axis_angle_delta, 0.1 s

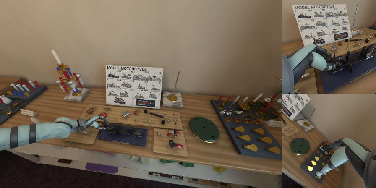R 377 -456 1149, 0 0 -100, 100 0 0, 81, tips 13 -10 103, 18 89 104, 3 90 105. L 434 252 860, -1 -65 -76, -100 4 -2, 9, tips 12 -28 104, 20 -50 105, 6 -50 105. Base. Head 6 34. Camera 145 9 1378, 74 9 -66, 11 -99 -1

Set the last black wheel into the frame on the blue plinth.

right position: 0.0 0.0 0.0
left position: 0.0 0.0 -0.1; rotation: 0.38 0.89 -0.27 0.1; gripper: 1.1; thumb: 0.0 0.1 0.0; index: -0.1 -0.1 0.0; middle: 0.0 -0.1 0.0
base: 0.0 0.0 0.0
